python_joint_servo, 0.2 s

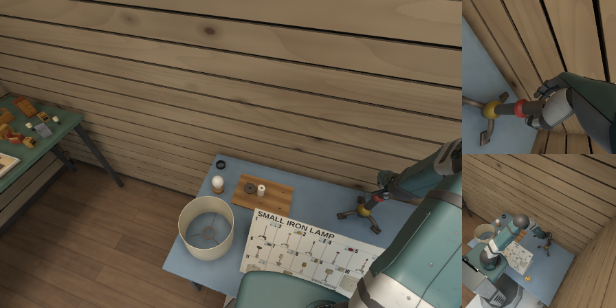R joints 22 42 112 -17 -33, 591 -226 958, 4 -37 -93, 100 6 2, 41, tips 15 18 124, 24 75 125, 6 75 125. Torso joints 742. Base. Camera 12 197 1693, 60 20 -78, 32 -95 0
arm.servo_j([0.392, 0.734, 1.953, -0.298, -0.579])
arm.gripper.move(0.041)
arm.move_thumb(0.015, 0.018, 0.124)
arm.move_index(0.024, 0.075, 0.125)
arm.move_middle(0.006, 0.075, 0.125)
torso.move(0.742)
base.move(0.000, 0.000, 0.000)

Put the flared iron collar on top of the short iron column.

arm.servo_j([0.382, 0.716, 1.969, -0.296, -0.575])
arm.gripper.move(0.064)
arm.move_thumb(0.015, 0.005, 0.124)
arm.move_index(0.024, 0.088, 0.125)
arm.move_middle(0.006, 0.088, 0.125)
